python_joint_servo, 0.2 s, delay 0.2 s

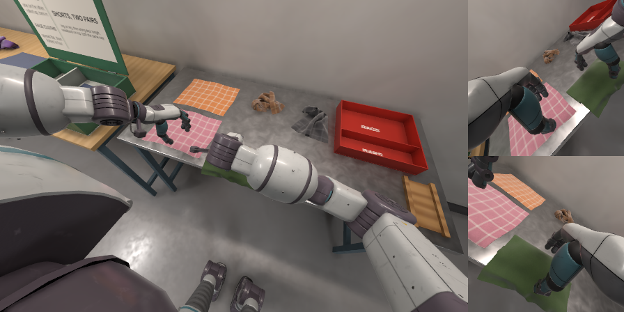R joints 66 12 -83 117 12 -101 82, 495 192 78, 2 1 -100, 99 11 2, 90, tips 21 3 154, 30 113 155, 6 113 155. L joints 65 101 -76 136 42 -30 48, 457 407 163, 7 -2 -100, -96 25 -8, 60, tips 22 -18 153, 30 -98 154, 6 -98 154. Torso joints 513. Base. Head 24 57. Camera 156 29 671, 49 22 -84, 41 -91 0
right.servo_j([1.158, 0.211, -1.449, 2.037, 0.209, -1.771, 1.423])
right.gripper.move(0.090)
right.move_thumb(0.021, 0.003, 0.154)
right.move_index(0.030, 0.113, 0.155)
right.move_middle(0.006, 0.113, 0.155)
left.servo_j([1.143, 1.770, -1.328, 2.379, 0.724, -0.529, 0.840])
left.gripper.move(0.060)
left.move_thumb(0.022, -0.018, 0.153)
left.move_index(0.030, -0.098, 0.154)
left.move_middle(0.006, -0.098, 0.154)
torso.move(0.513)
base.move(0.000, 0.000, 0.000)
head.move(0.421, 1.001)

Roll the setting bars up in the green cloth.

right.servo_j([1.181, 0.206, -1.419, 1.955, 0.233, -1.700, 1.384])
right.move_index(0.030, 0.112, 0.155)
right.move_middle(0.006, 0.112, 0.155)
left.servo_j([1.143, 1.771, -1.327, 2.380, 0.725, -0.528, 0.840])
head.move(0.420, 1.001)
